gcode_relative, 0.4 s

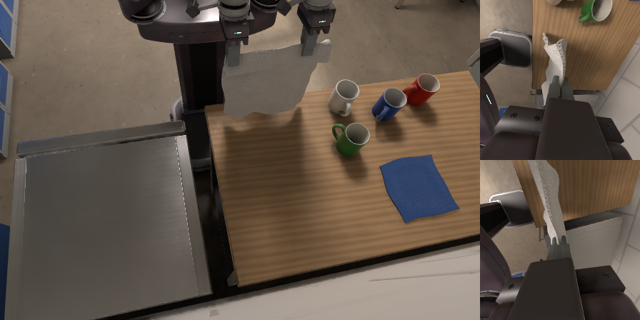R 351 19 348, 21 0 -98, 98 1 21, 3. L 342 216 345, 21 1 -98, 98 0 21, 6. Camera 875 -119 987, -37 14 -92, 20 98 7

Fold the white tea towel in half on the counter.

T1 G91 G1 X46.5 Y3.8 Z-31.8 A-0.1 B-2.4 C0.0 S4.9
T2 G91 G1 X48.0 Y3.6 Z-30.8 A-0.3 B-2.8 C0.0 S3.2
